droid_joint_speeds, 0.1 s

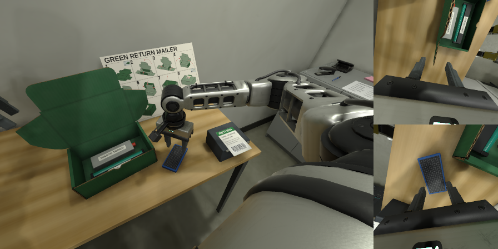R joints 61 52 -77 111 70 -86 -64, 397 -213 906, 0 0 -100, 85 52 0, 52. L joints 89 19 -69 49 86 -100 -63, 590 147 1101, -1 -21 -98, -100 5 0, 50. Torso joints 476. Base. Head -36 45. Camera 106 -48 1351, 57 -42 -71, -59 -81 0

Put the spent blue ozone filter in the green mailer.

[-0.02, 0.00, -0.01, 0.03, -0.03, 0.02, 0.00, 0.28, 0.00, 0.00, 0.00, 0.00, 0.00, 0.00, 0.00, 0.54, 0.000, 0.000, 0.000, 0.00, 0.00, 0.00]
